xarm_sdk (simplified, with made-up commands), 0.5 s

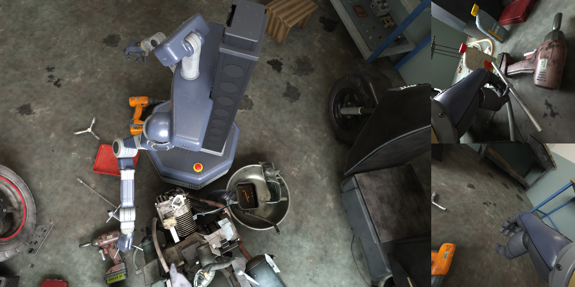R 421 -302 335, 20 0 -98, 98 0 20, 30, tips 15 25 125, 21 69 125, 4 69 126, -12 70 122, -27 72 109. L 162 611 103, -25 5 -97, -20 -98 0, 1, tips 14 -39 123, 23 -55 125, 6 -56 123, -10 -43 56, -22 -42 51. Base. Camera -104 605 1641, -2 -38 -92, -97 -22 11
right.set_servo_cartesian([421.4, -302.3, 335.3, 168.7, 0.1, 90.2])
right.set_gripper_position(262)
right.move_thumb(15.2, 24.8, 124.7)
right.move_index(21.3, 69.4, 125.4)
right.move_middle(4.1, 69.3, 125.7)
right.move_ring(-12.4, 70.2, 122.0)
right.move_little(-27.1, 71.8, 108.9)
left.set_servo_cartesian([162.4, 610.8, 102.6, 179.9, 15.1, -11.7])
left.set_gripper_position(8)
left.move_thumb(14.4, -39.4, 123.3)
left.move_index(22.9, -54.7, 124.8)
left.move_middle(6.5, -55.9, 123.5)
left.move_ring(-9.7, -42.9, 56.0)
left.move_little(-21.8, -41.9, 51.3)
base.move(0.0, 0.0, 0.0)

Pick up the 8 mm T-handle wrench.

right.set_servo_cartesian([421.5, -302.3, 335.2, 168.7, 0.0, 90.2])
right.set_gripper_position(264)
right.move_thumb(15.2, 24.6, 124.7)
right.move_index(21.2, 69.5, 125.4)
left.set_servo_cartesian([171.0, 609.0, 109.0, 179.9, 25.1, -11.6])
left.set_gripper_position(0)
left.move_thumb(21.9, -82.7, 94.9)
left.move_index(18.5, -30.4, 111.8)
left.move_middle(4.3, -34.6, 110.1)
left.move_ring(-9.8, -43.1, 55.8)
left.move_little(-21.2, -41.0, 51.9)
